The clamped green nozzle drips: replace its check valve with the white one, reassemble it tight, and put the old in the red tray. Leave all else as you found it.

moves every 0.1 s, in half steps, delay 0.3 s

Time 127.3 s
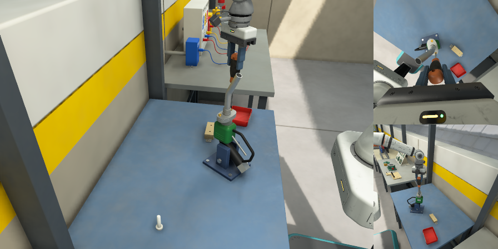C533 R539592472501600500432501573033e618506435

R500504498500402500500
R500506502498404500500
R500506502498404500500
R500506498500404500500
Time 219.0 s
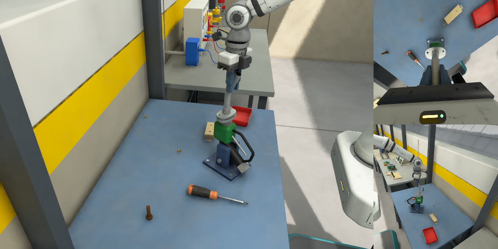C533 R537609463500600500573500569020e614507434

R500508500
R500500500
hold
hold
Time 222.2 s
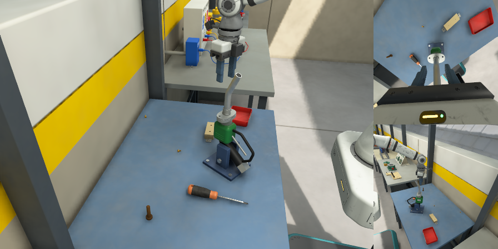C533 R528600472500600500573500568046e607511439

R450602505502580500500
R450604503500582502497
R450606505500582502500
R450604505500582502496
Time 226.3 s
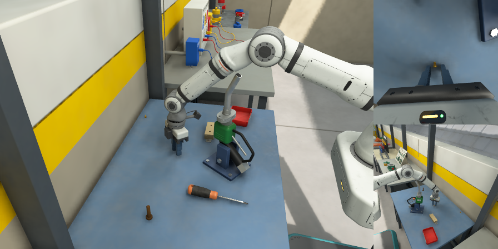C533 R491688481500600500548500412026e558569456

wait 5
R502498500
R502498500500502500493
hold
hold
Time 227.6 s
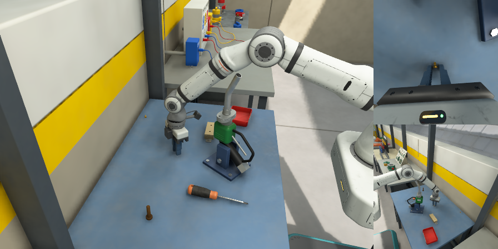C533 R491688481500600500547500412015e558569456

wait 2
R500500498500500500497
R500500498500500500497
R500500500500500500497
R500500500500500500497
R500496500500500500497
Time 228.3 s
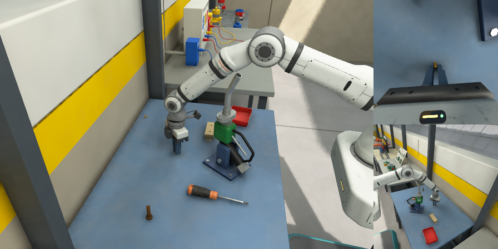C533 R491687481500600500547500412010e558569456

R502480500500500500497
R502462500500500502497
R500456500500500502497
R500462500500500500497
R500478500500500498497
R500492500500500500497
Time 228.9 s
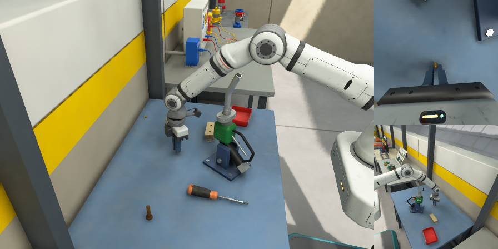C533 R491682481499600500547500412010e559565455

R500500500500500500497
R500500500500500500497
R500500500500500500497
R500500498500500500497
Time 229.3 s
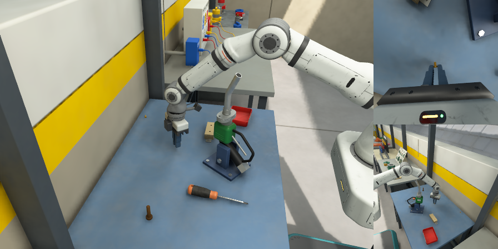C533 R491679481500600500547500412010e560563455

R502500500500500500497
R502500500500500500497
R500498500500500500497
R500498500500500500497
hold
R500500500500500500497
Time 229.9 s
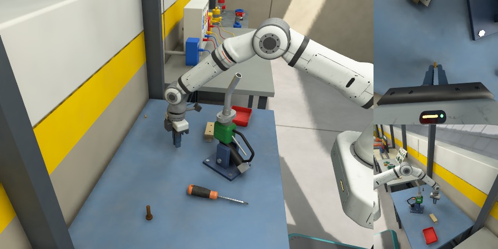C533 R491679481500600500547500412010e560563455

R507492504497498505497
R522476509493494513497
R541454518486490524500
R556438523480486532500
R565428528477484536500
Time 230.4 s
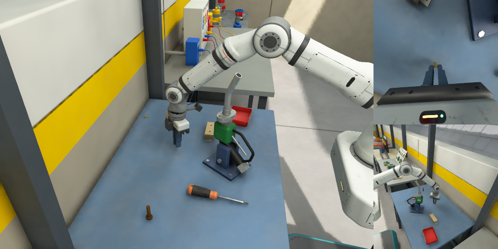C533 R493677482496600498548500413010e562559456

R569424528475484537500
R568424524473482537500
R570422518471482538500
R570420508469482538500
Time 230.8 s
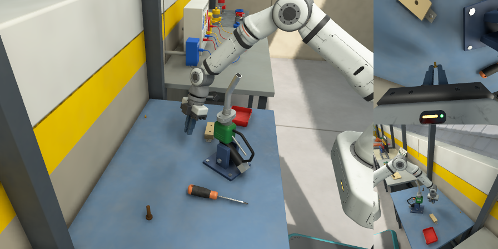C533 R505663487473594482557500418010e578542464

R572418498467482537500
R572420490465480537500
R574420482465480537500
R574420474463480535500
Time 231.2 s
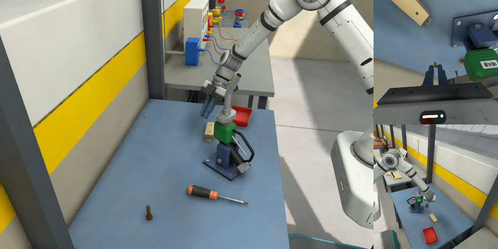C533 R520646489453578458566500425010e594532471

R576420466462480532500
R568428463465482529500
R555442459467484525500
R530468458475486519500
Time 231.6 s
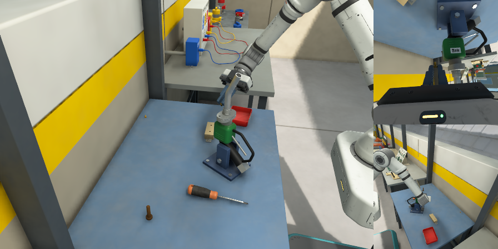C533 R535630484443551435575501434010e605528476

R502498457486492509500
R483518459493496503500
R478522464
R483516477
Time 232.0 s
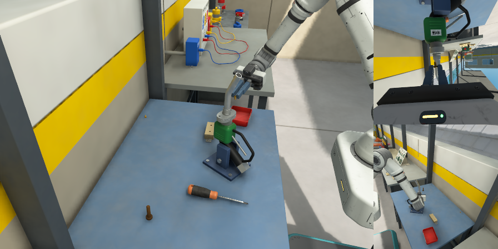C533 R542622476443530424580501440010e607528477

hold
R499502498
hold
hold
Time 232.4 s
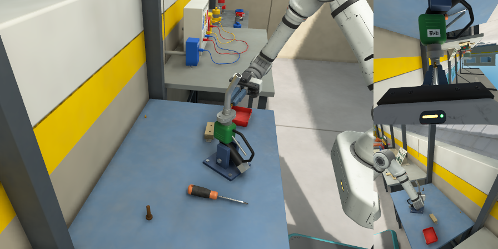C533 R539626471443529423581500441010e603530477

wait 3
R500500502
R497502505
R494504507
R492504506
R495504505
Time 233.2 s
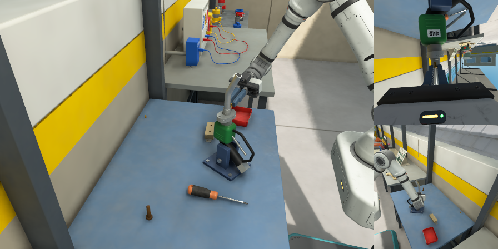C533 R538626471443530423581500441010e603530477

R498504501
R500504500
R500504500
R500504500
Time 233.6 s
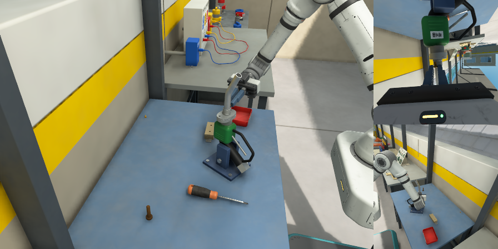C533 R537627472443530423581500441010e602531478

R500506500
hold
R500504500
R500504500
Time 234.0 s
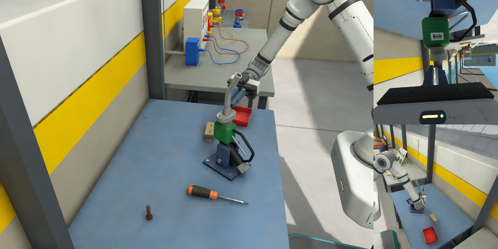C533 R537628472443530423581500441010e602532478

R500500500
hold
hold
hold
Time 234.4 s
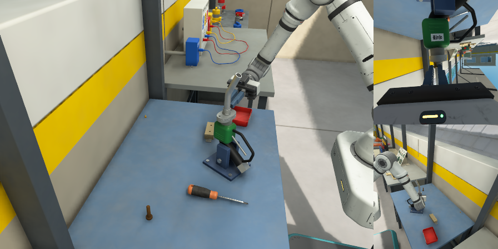C533 R537628472443529423581500441010e602532479

hold
R500500500500500500497
R500500500500500500497
R500498500500500500497
R502496500502500500497
R505494495502500500497
R510496492500500500497
R508498494500500500497
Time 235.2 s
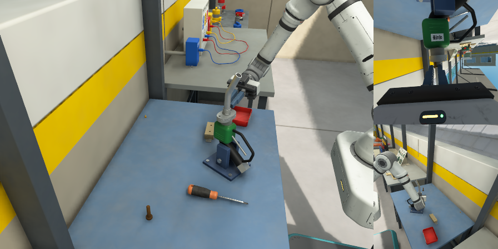C533 R537628472443530423581500441010e602532478

R502500499500500500497
R500500500500500500497
R500500500500500500497
R500500500500500500497
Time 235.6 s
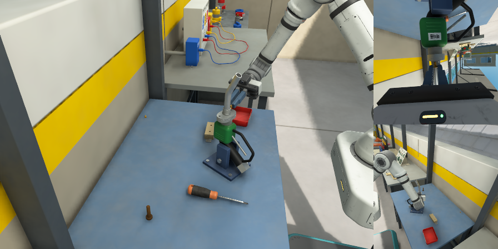C533 R539627471443530423581501441010e603531478

R500500500500500500497
R500500500500500500497
R500498500500500500497
R500498500500500500497
R500500500500500500497
R500500500500500500497
R500500500500500500497
R500500500500500500497
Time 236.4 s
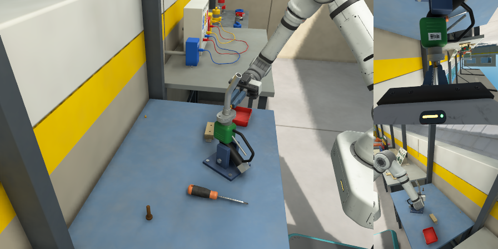C533 R538628471443530423581500441010e603531478

R500500500500500500497
R500500500500500500497
R500500500500500500497
R500502500500500500497
R500504500500500500497
R500504500500500500497
R500504500500500500497
R500500500
hold
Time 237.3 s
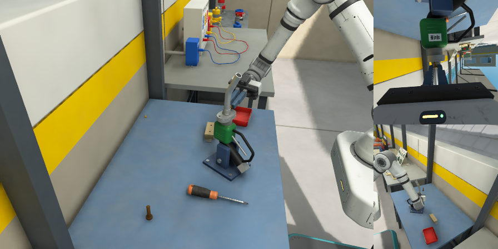C533 R538628471443530423581500441010e602531478

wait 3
R500500500500500500497
R500500498500500500497
R500498498
R500496500500500500497
R500494500
hold
hold
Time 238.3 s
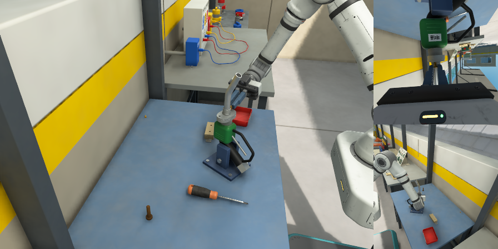C533 R538628471443530423580500441010e602531478

hold
R502502500
hold
hold
R500502500
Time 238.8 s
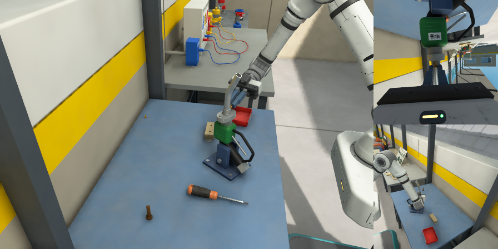C533 R539628471443530423580500441010e602531478

hold
hold
hold
hold
hold
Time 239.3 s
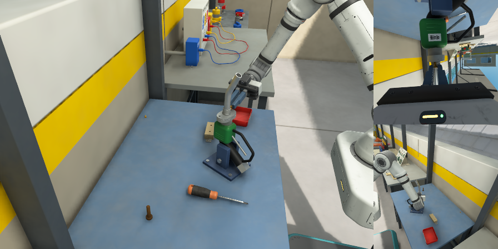C533 R539628471443530423580500441010e602531478

R500502500
R500504500
R500504500
R500500500
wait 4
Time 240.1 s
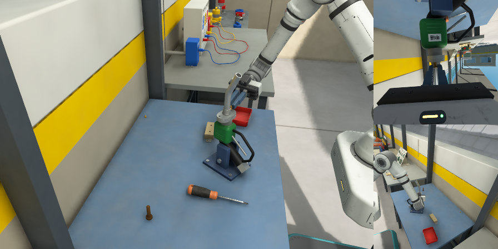C533 R539628471443530423580500441010e602531478

R500500500500500500497
R500498498500500500497
R500498498500500500497
R500496498
R500498500500500500497
R500500500500500500497
R500502500500500500497
R500502500500500500497
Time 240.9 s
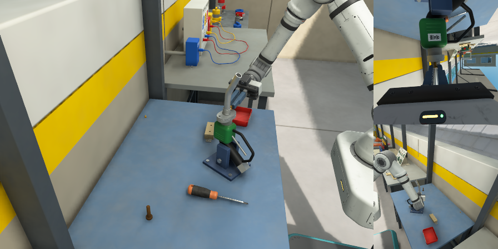C533 R539628471443530423580500441010e602531478

R500502500500500500497
R500504500500500500497
R500504500500500500497
R500504500
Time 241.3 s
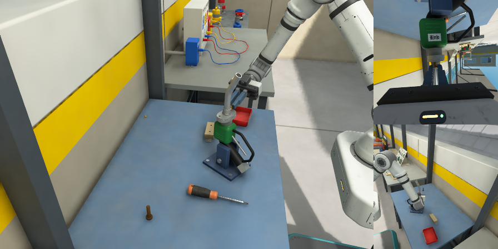C533 R539628471443530423580500441010e602531478

R500504500
R500504500
hold
hold
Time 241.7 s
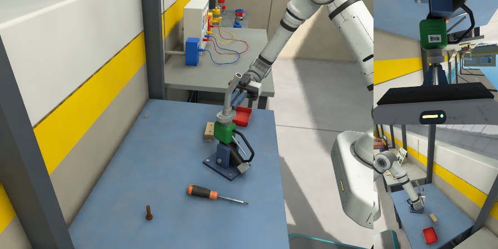C533 R539629471443530423580500441010e602532478

hold
hold
hold
hold
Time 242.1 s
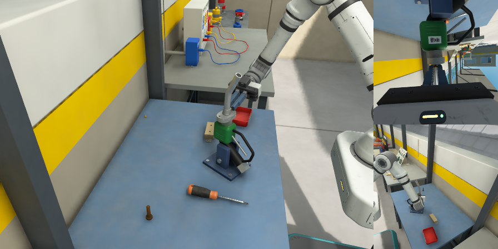C533 R539630471443530423581500441010e602532478

R500500500500500500497
R500500500500500500497
R500500500500500500514
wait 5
R514488518
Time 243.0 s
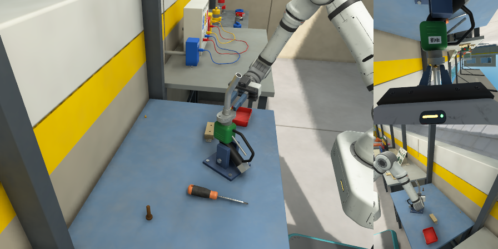C533 R538630471443530423581500441024e602532478

R528478537
R535478560505492495500
R531490571514484491500
R518512582526472486500
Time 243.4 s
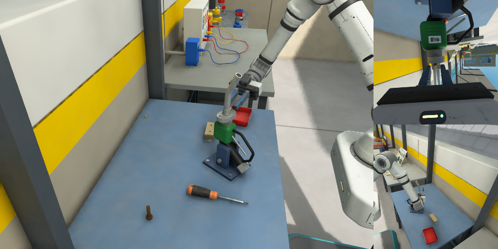C533 R541627475443530423580500441024e604531479

R512530591535462481500
R506538596541456481500
R504540599545454484500
R504538599546454488500
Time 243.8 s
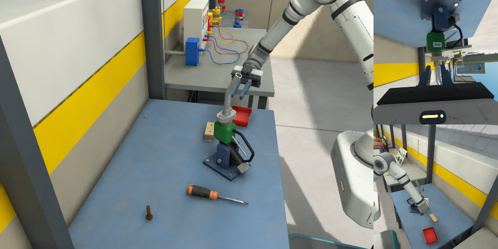C533 R546629491462547421590501457024e605535484

R502538599545456492500
R496538596546456494500
R489536592548456499500
R480534584549454503500
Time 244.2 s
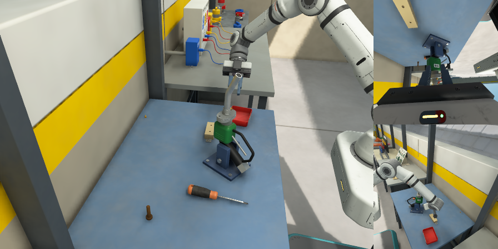C533 R547637512491573432599501488024e598544488

R474534578548454507500
R463534569547454511500
R453534561546454515500
R443532550543454518500
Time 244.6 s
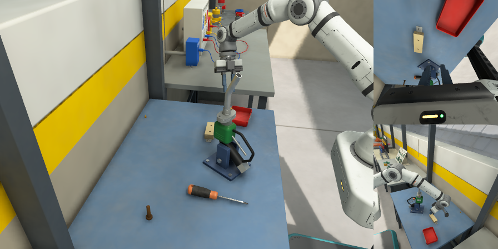C533 R544644530508591460598501520024e592550488

R435530542543454520500
R427530532542456524500
R419528522538454529500
R409526512535454533500
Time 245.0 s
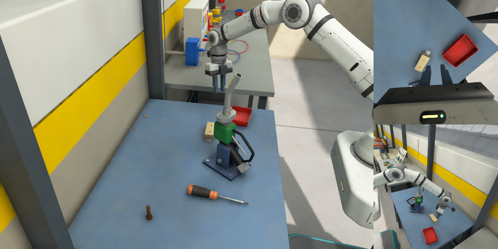C533 R533651542504600492586501550024e588551485

R401524504533454534500
R395526494531454536500
R392524489528456539497
R402522488522460538497
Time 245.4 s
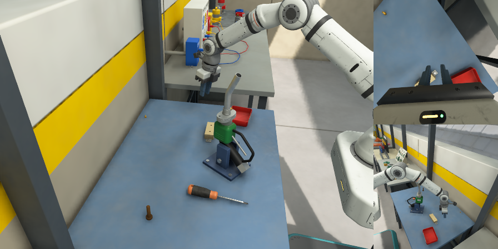C533 R515656545482597515566501575024e584551482

R412518488517464535497
R418518489515466532500
R416524491513466534500
R414532490511468531500
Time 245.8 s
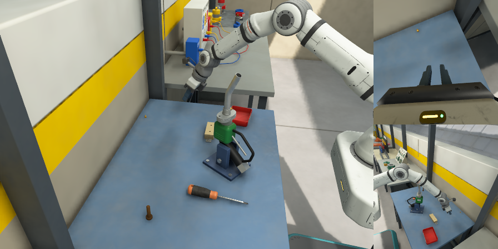C533 R495661543453586520541501591021e580556481

R423542494509476525500
R437548498505486515500
R455546500502494509500
R469540501
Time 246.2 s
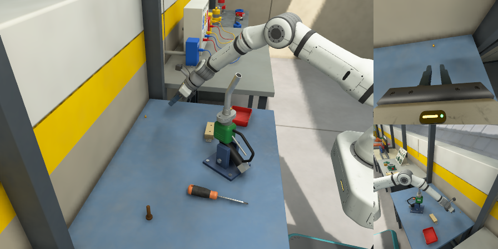C533 R479667542433573515521500598021e575569484

R484522500500500502500
R494508501
hold
hold
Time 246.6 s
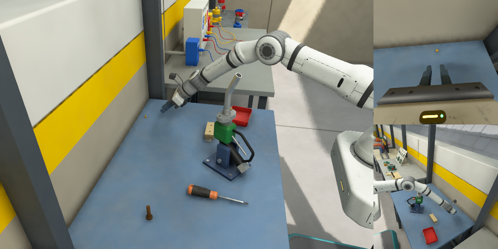C533 R472675543430571513519500598021e572581485

hold
B506500500
B516500500
B526500500
B531500500
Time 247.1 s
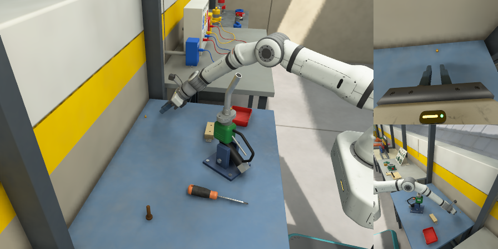C533 R472675543430570513519500598021e571581486

B530500499
B524500499
B515500499
hold
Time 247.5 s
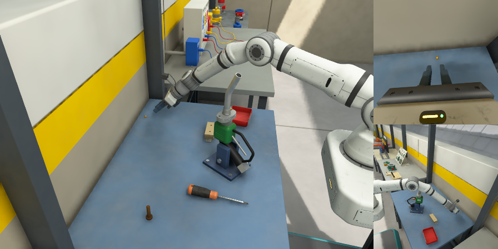C533 R461675546430571513519500598021e560581489

hold
hold
hold
hold
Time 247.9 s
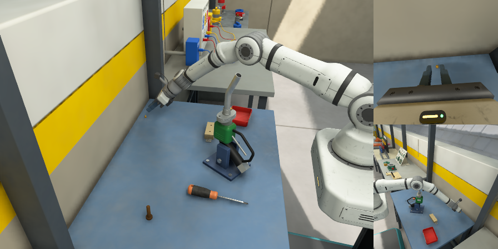C533 R456675547430571513519500598021e556581490

hold
R491512504 B500500500
R480526508
R478534507
